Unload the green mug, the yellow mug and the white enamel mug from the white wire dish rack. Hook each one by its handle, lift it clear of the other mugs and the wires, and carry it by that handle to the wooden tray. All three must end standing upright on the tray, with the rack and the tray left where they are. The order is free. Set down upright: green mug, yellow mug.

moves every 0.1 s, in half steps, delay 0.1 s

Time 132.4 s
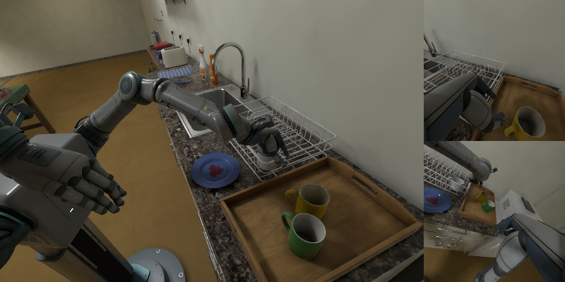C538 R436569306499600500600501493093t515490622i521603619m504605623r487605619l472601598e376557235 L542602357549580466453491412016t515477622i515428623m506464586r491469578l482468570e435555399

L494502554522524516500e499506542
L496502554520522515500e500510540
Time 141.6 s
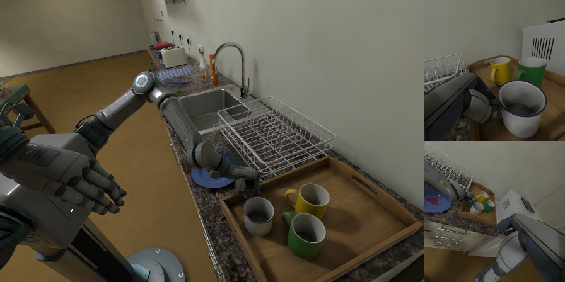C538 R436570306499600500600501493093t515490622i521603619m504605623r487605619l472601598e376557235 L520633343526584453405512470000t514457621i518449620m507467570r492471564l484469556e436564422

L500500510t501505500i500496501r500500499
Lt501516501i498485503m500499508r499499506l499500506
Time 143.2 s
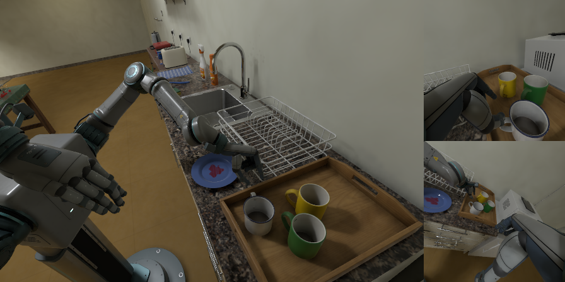C538 R436570306499600500600501493093t515490622i521603619m504605623r487605619l472601598e376557235 L518612348526584453405513470016t515477622i515428623m506464587r491469578l482468570e427555428

L449428504e458474524
L453442503e465480519
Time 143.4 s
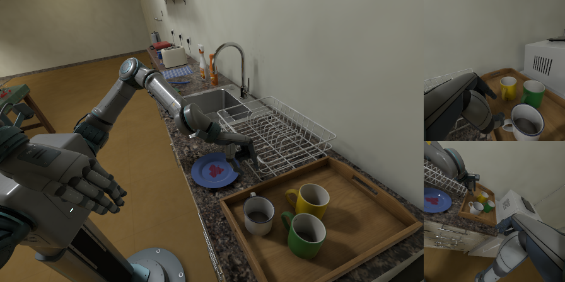C538 R436570306499600500600501493093t515490622i521603619m504605623r487605619l472601598e376557235 L514603350526584453405513470016t515477622i515428623m506464587r491469578l482468570e423552431

L461452502e471484516
L473466504
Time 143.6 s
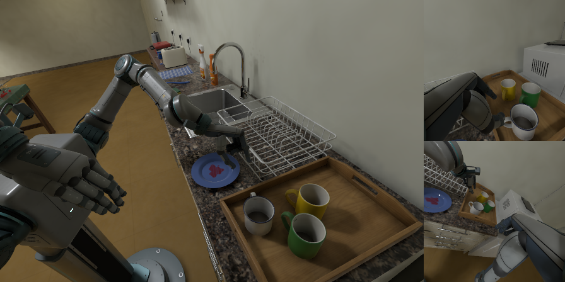C538 R436569306499600500600501493093t515490622i521603619m504605623r487605619l472601598e376557235 L508596350526584453405513470016t515477622i515428623m506464587r491469578l482468570e419550434

L482478501
L492490501
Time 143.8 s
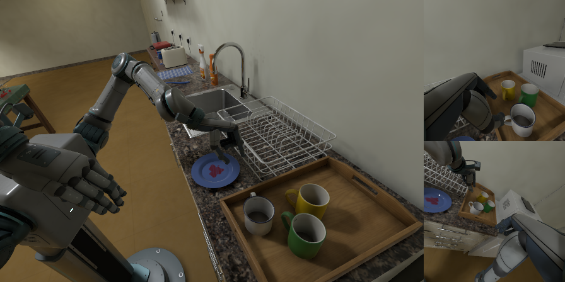C538 R436569306499600500600501493093t515490622i521603619m504605623r487605619l472601598e376557235 L505592350526584453405513470016t515477622i515428623m506464587r491469578l482468570e416548435

L498496500
L500500500
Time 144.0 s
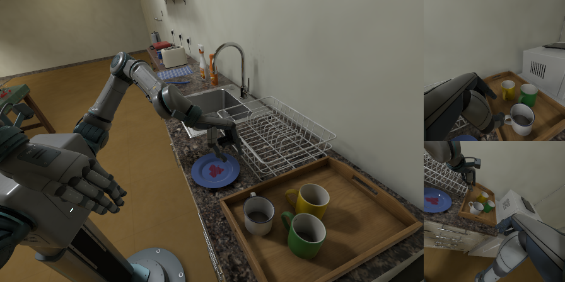C538 R436570306499600500600501493093t515490622i521603619m504605623r487605619l472601598e376557235 L504591351526584453405513471016t515477622i515428623m506464587r491469578l482468570e415548435

hold
hold
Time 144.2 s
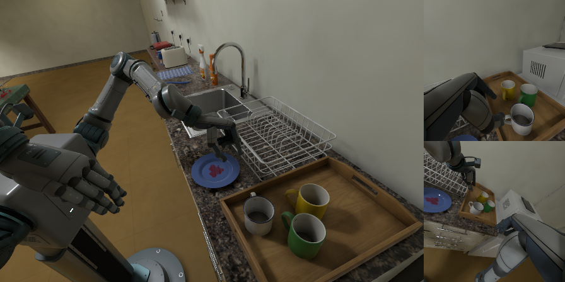C538 R436570306499600500600501493093t515490622i521603619m504605623r487605619l472601598e376557235 L504591350526584453405513471016t515477622i515428623m506464587r491469578l482468570e415548435

hold
hold
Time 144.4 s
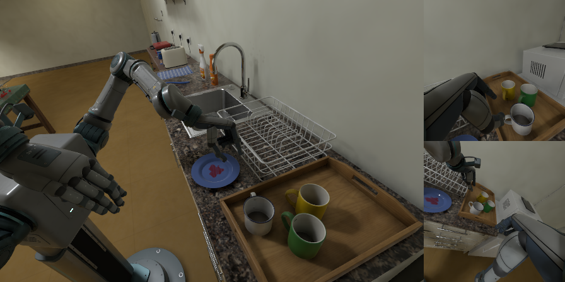C538 R436570306499600500600501493093t515490622i521603619m504605623r487605619l472601598e376557235 L503591351526584453405513471016t515477622i515428623m506464587r491469578l482468570e415548435

hold
hold
